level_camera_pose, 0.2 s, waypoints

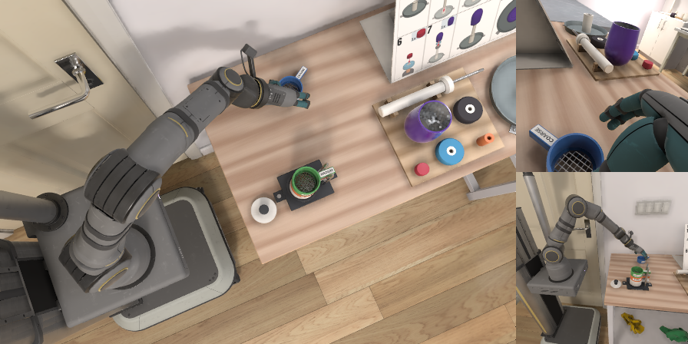R 76 958 352, 21 86 47, 91 0 -42, 74, tips 13 -4 105, 18 83 105, 3 83 105. Base. Camera 1819, 0 99 16, 100 0 0
R519739338521586547591500458074t500500500i500500500m500500500 B500500500

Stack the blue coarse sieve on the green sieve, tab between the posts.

R519740339521586547592500460074
